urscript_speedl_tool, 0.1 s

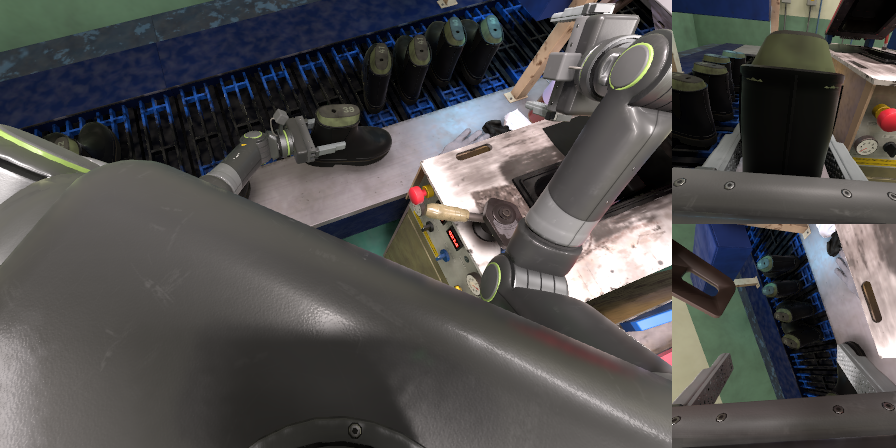R 327 371 409, 4 64 77, -3 77 -64, 110. L -3 693 524, 93 16 33, 34 0 -94, 72. Camera 868, 0 93 36, 100 0 0

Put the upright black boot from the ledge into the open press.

speedl(in_tool([0.000, -0.018, -0.018, 0.00, 0.00, 0.00]), a=5) # right
rq_move(0) # right
speedl(in_tool([0.026, 0.000, -0.008, 0.00, 0.03, -0.02]), a=5) # left
rq_move(112) # left
